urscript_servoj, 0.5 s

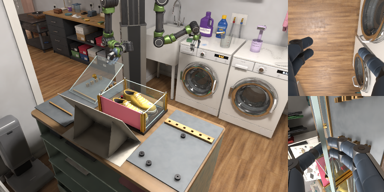R joints -25 -18 123 -91 -75 -104, 460 -282 1023, 52 -63 -58, -38 44 -82, 0, tips 0 -25 144, 12 -8 142, -12 -7 143. L joints 77 -7 127 -29 -90 -140, 111 576 950, 0 0 -100, -57 82 0, 81, tips 0 50 146, 12 -48 147, -12 -49 147. Torso joints 671. Base. Camera 2020 -343 1748, -82 17 -55, 21 98 0
servoj([-0.4378, -0.3141, 2.1408, -1.5870, -1.3019, -1.8224]) # right
rq_move(254) # right
set_thumb([0.000, -0.025, 0.144]) # right
set_index([0.012, -0.008, 0.142]) # right
set_middle([-0.012, -0.007, 0.143]) # right
servoj([1.3375, -0.1308, 2.2211, -0.4976, -1.5758, -2.4404]) # left
rq_move(90) # left
set_thumb([0.000, 0.050, 0.146]) # left
set_index([0.012, -0.048, 0.147]) # left
set_middle([-0.012, -0.049, 0.147]) # left
set_torso([0.671])
set_base([0.000, 0.000, 0.0000])

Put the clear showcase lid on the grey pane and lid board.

servoj([-0.5955, -0.3231, 1.7482, -1.8861, -1.5169, -1.3974]) # right
rq_move(255) # right
set_thumb([0.000, -0.004, 0.137]) # right
set_index([0.012, -0.024, 0.131]) # right
set_middle([-0.012, -0.022, 0.132]) # right
servoj([1.3380, -0.1309, 2.2199, -0.4970, -1.5746, -2.4400]) # left
rq_move(89) # left
set_thumb([0.000, 0.051, 0.145]) # left
set_index([0.012, -0.049, 0.147]) # left
set_base([0.000, 0.000, 0.0005])
